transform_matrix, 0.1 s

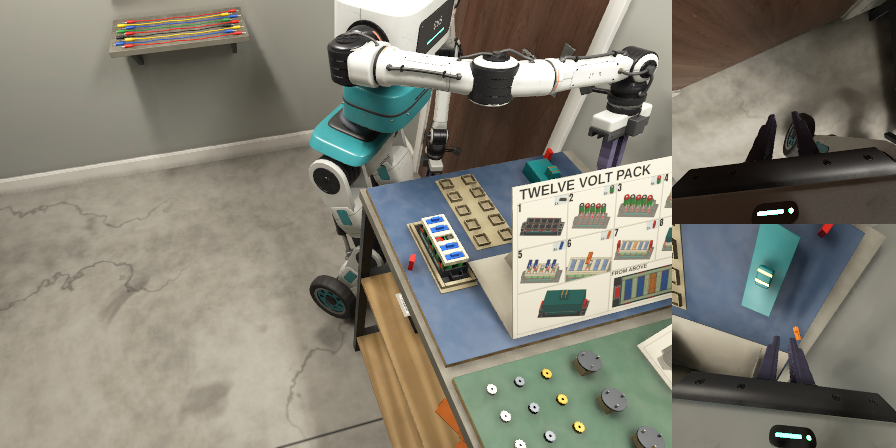R 632 -53 966, 21 -12 -97, 48 88 0, 17. L 109 331 369, 0 0 -100, 57 -82 0, 30. Base. Camera 524 -1048 1672, -36 57 -74, 84 54 0
right matrix: -0.851 0.479 0.215 0.632 0.464 0.878 -0.120 -0.053 -0.246 -0.002 -0.969 0.966; gripper: 0.017
left matrix: 0.824 0.566 0.002 0.109 0.566 -0.824 -0.001 0.331 0.002 0.002 -1.000 0.369; gripper: 0.030
base: 0.000 0.000 0.000

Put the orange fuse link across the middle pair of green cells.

right matrix: -0.933 0.219 0.285 0.658 0.210 0.976 -0.061 -0.039 -0.291 0.003 -0.957 0.946
left matrix: 0.824 0.566 0.003 0.109 0.566 -0.824 -0.001 0.331 0.002 0.002 -1.000 0.369
